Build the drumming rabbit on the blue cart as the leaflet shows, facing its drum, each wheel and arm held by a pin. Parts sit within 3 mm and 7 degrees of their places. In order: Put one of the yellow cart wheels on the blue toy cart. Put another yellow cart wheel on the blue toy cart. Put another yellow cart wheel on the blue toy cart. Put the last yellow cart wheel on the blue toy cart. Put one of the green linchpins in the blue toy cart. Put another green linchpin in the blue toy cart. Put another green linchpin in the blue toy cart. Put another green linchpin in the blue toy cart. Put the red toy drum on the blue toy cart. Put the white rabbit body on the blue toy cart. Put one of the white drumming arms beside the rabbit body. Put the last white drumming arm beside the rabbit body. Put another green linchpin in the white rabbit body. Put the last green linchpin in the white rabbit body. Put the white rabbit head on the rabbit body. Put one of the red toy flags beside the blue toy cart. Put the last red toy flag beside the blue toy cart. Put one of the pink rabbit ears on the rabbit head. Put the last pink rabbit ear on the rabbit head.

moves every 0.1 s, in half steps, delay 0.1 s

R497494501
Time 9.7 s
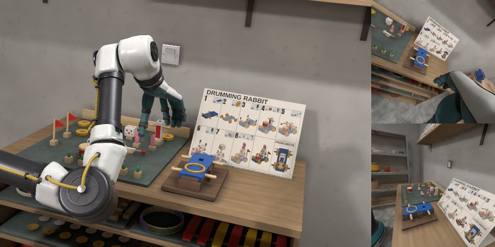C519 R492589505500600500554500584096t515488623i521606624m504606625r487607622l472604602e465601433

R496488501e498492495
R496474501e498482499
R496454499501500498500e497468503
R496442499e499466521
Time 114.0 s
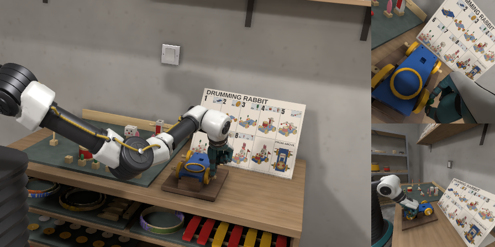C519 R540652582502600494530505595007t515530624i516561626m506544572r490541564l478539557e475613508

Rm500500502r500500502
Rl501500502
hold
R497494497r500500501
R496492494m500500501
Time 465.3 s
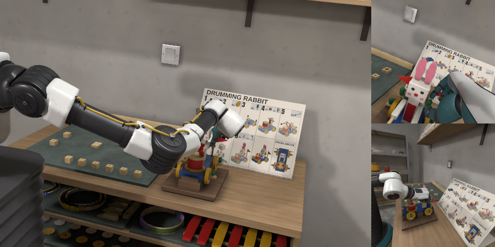C519 R539632607477587544528462588008t515530624i515563626m507543574r490541566l479539560e496602500

R497492503
R499494502
hold
hold
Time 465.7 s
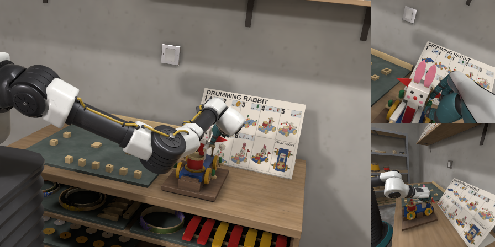C519 R539632608477587544528462588008t515530624i515563626m507543574r490541566l479539560e496602501

hold
R495478496
R496458494
R507436492
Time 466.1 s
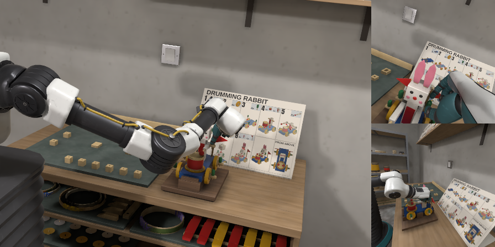C519 R539630608478587544528462588008t515530624i515563626m507543574r490541566l479539560e496601500

R517424489
R513404492499502497500
R501392496498502495500
R485394501495506485500
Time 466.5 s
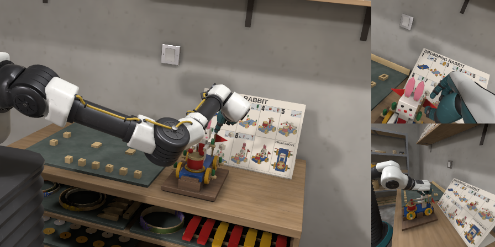C519 R542615607479587544528462588008t515530624i515563626m507543574r490541566l479539560e499594501

R473416503492510476500
R466448505490514469500
R466474507489514464500
R463490508490514462500
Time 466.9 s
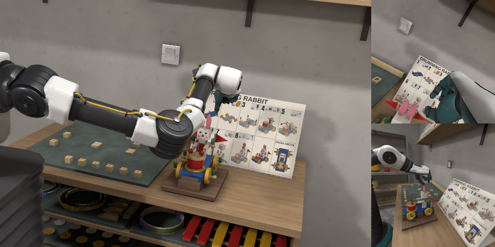C519 R538601607496592540528463588008t515530624i515563626m507543574r490541566l479539560e500591498

R462492510488516462500
R462492510488516462500
R464490511488516462500
R464492511488516462500
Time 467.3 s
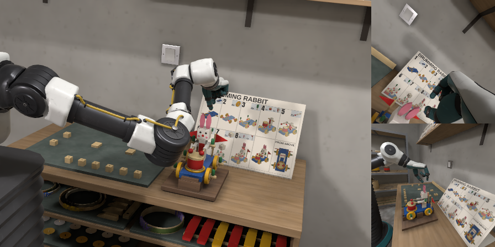C519 R533600609524592532528462588008t515530624i515563626m507543574r490541566l479539560e495602504

R465492509488516462500
R465492509488516462500
R465492509486516461500
R464494511486516461500
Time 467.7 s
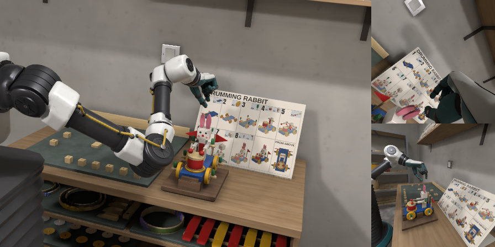C519 R528598610549584521528462588008t515530624i515563626m507543574r490541566l479539560e483618520

R464496511486516461500
R465502509486516463500
R468512508487516464500
R472546507488514468500
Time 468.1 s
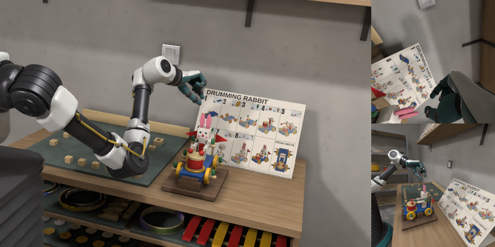C519 R522598612570571508528462588008t515530624i515563626m507543574r490541566l479539560e465628533

R477582505490510473500
R487608502493506483500
R494614498
R503596497
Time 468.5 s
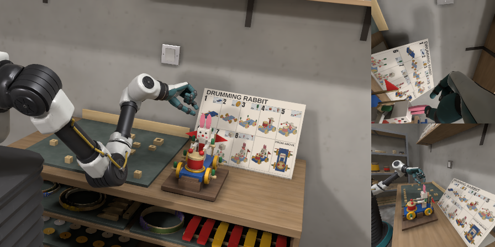C519 R519614613581559500528463589008t515530624i515563626m507543574r490541566l479539560e455638527

R508574496
R508538496
hold
hold
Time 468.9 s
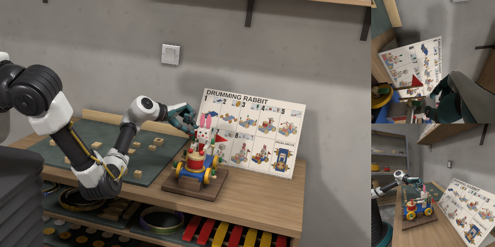C519 R520627612581559500528463589008t515530624i515563626m507543574r490541566l479539560e454640523

hold
R496510499502500501500
R499522497
R499532497
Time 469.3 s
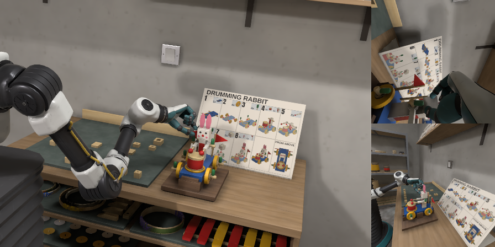C519 R520629612580559500528462588008t515530624i515563626m507543574r490541566l479539560e454641522

R498526499502500501500
R496518499
hold
hold
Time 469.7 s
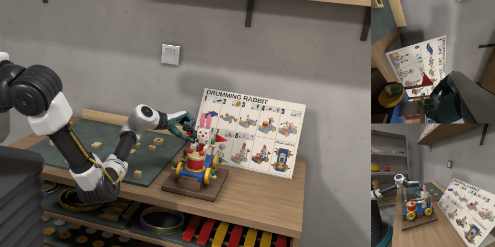C519 R520634612580560500528462588008t515530624i515563626m507543574r490541566l479539560e453642520

hold
R497490501
R499488504
R498488506
R499490504
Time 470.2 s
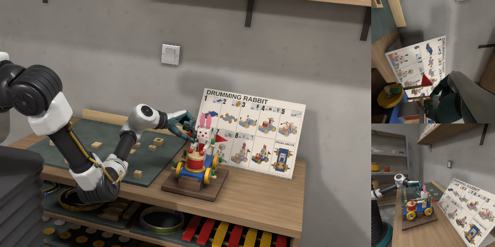C519 R520633613580560500528462588008t515530624i515563626m507543574r490541566l479539560e453641521

R499492502
R499494502
hold
hold
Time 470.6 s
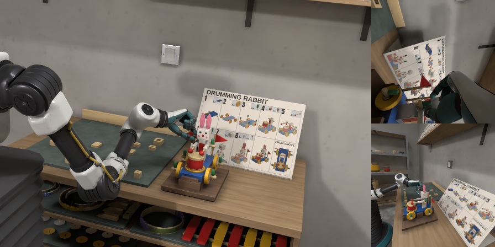C519 R521632614580560500528462588008t515530624i515563626m507543574r490541566l479539560e453641522

hold
R497480497t500497500i500503500
R494464494t500488500i500513500
R486448491t500488500
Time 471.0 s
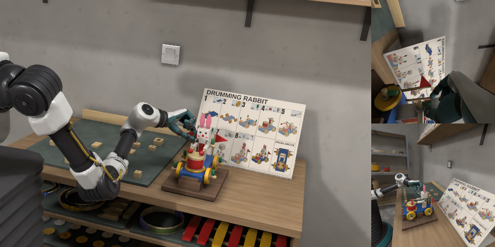C519 R520630614580560500528462588010t515528624i515565626m507543574r490541566l479539560e454640523

R474446482
R459448460
R447452434
R442456420
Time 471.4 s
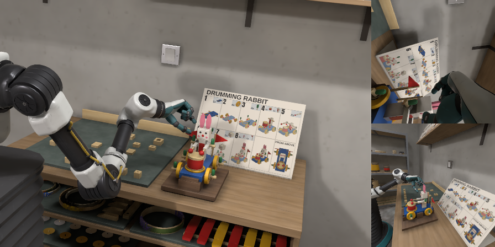C519 R515621609580560501528462588027t515518624i515576626m507543574r490541566l479539560e453642520

R442456418
R448464431
R461472448
R477484470
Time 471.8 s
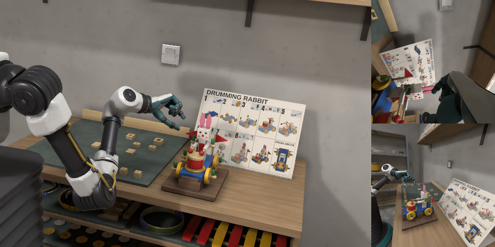C519 R505614594580560501528461588027t515518624i515576626m507543574r490541566l479539560e451645513

R490492488
hold
hold
hold
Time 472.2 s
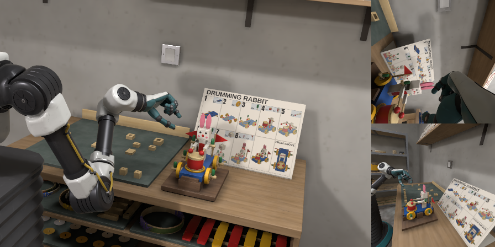C519 R503613592580560501528462588027t515518624i515576626m507543574r490541566l479539560e450645513

hold
Rt500489500i500511500
Rt500477500i500523500
Rt500475499i500524499
Rt500480498i500518497
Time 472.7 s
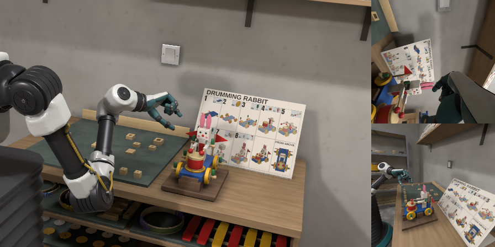C519 R503613592580560500528462588051t515502625i515593626m507543574r490541566l479539560e450645513

hold
hold
hold
hold
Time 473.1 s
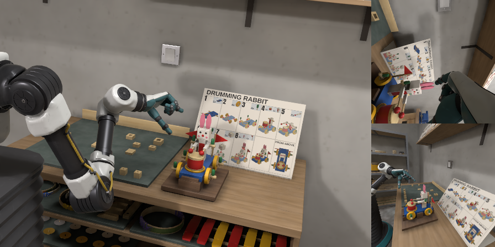C519 R503613592580560500528462588072t515488623i515605623m507543574r490541566l479539560e450645513

hold
hold
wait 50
Rt500508502i500492502
Rt500517501i500481502
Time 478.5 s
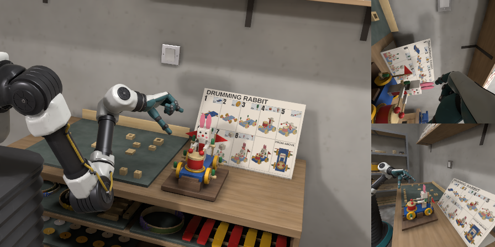C519 R503613592580560500528462588069t515489623i515604624m507543574r490541566l479539560e450645513

hold
Rt500511500i500488500
Rt500512500i500489500
Rt500514500i500488500
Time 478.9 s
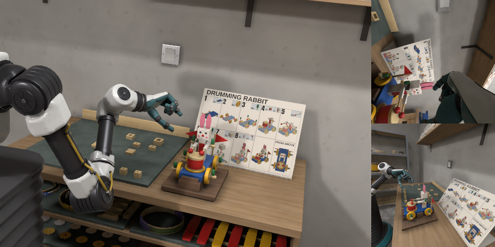C519 R503613592580560500528462588042t515507624i515584625m507543574r490541566l479539560e450645513

Rt500513500i500488500
Rt500510500i500488500
Rt500509500i500488500
Rt500509500i500494500
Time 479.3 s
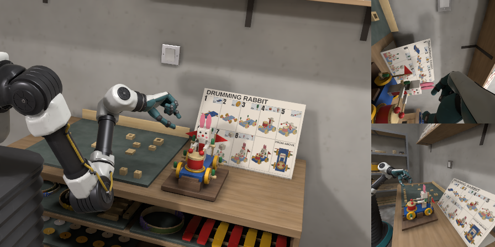C519 R503613592580560500528462588019t515522625i515569626m507543574r490541566l479539560e450645513

Rt500506500i500497500
Rt501507499i501491498m500500499r500500499l500501499
Rt500503500i500497500m499500500
Rt501507498i501493498m500500499l500500499
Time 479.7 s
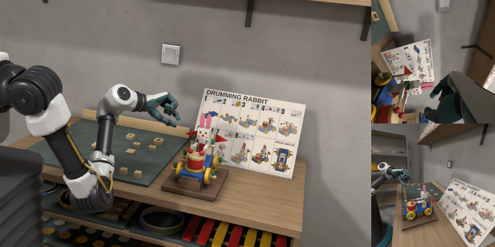C519 R503613592580560500528462588007t515530624i516561625m506543574r490541566l479539559e450645513

Rt500501500i500503501m500500501l500500501
hold
Rr500500501
hold
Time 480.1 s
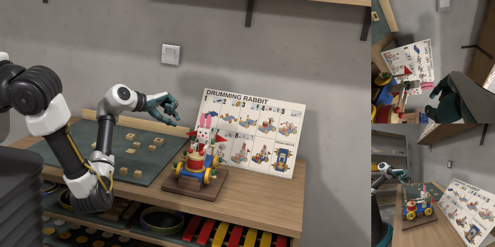C519 R503613592580560500528462588007t515531624i516563626m506543575r490541566l479539560e450645513

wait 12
R497522516
R496548535
R496574554500498500500
R496584564
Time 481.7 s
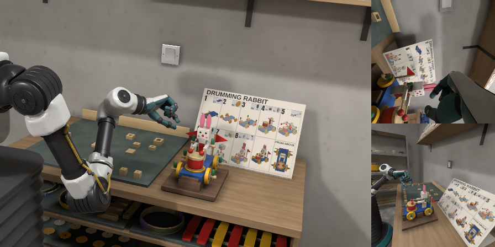C519 R503619596580560500528462588007t515531624i516563626m506543575r490541566l479539560e445647514

R495592566
R495594566500498500500
R499592568499496497500
R504584565
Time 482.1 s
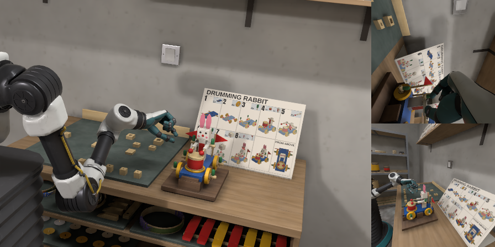C519 R503637609580560501527462588007t515531624i516563626m506543575r490541566l479539560e438648518

R522554552
R535522538
R531500520
hold
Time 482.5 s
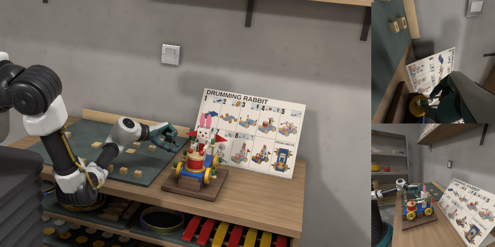C519 R508647619581559501526463589007t515531624i516563626m506543575r490541566l479539560e441645523

hold
hold
hold
hold
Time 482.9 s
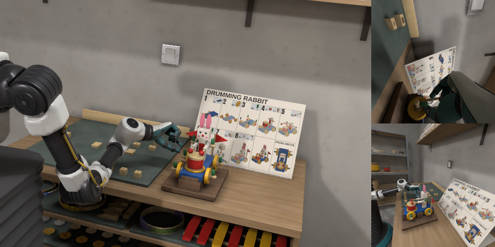C519 R508647619581559502526462589007t515531624i516563626m506543575r490541566l479539560e441645523

hold
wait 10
R509504499
R519512500501500503500
R526516499
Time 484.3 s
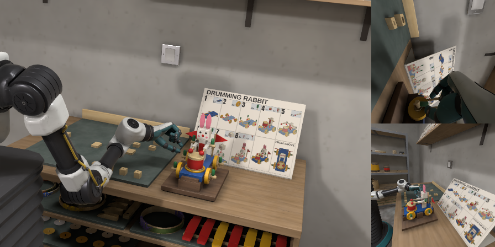C519 R510649620580559502526462589007t515531624i516563626m506543575r490541566l479539560e442645523

R522514497
R513508498
hold
hold
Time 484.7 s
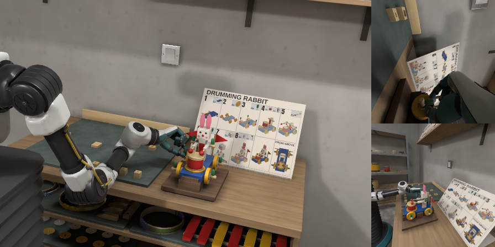C519 R514651620580560502526462589007t515531624i516563626m506543575r490541566l479539560e445644523

hold
R498492499
R499488502
R501486504
R499490504
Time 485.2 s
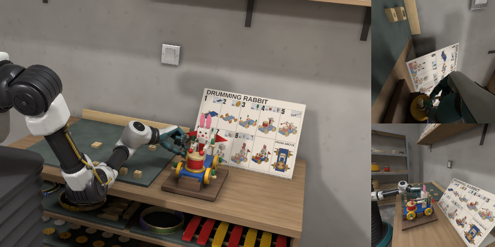C519 R514650620580560502526462589007t515531624i516563626m506543575r490541566l479539560e445644524

R499494504
hold
hold
R498496499
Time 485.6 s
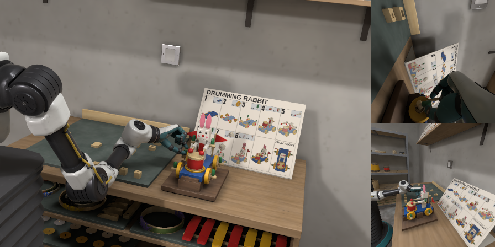C519 R514650621580560502526462589007t515531624i516563626m506543575r490541566l479539560e445643524

hold
hold
R497500497
R495504496
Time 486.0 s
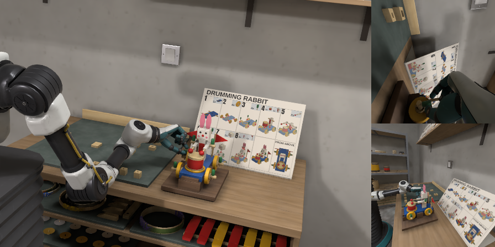C519 R514650621580560502526462589007t515531624i516563626m506543575r490541566l479539560e445643524

R496508494
R496508494
R496508494
R496504494
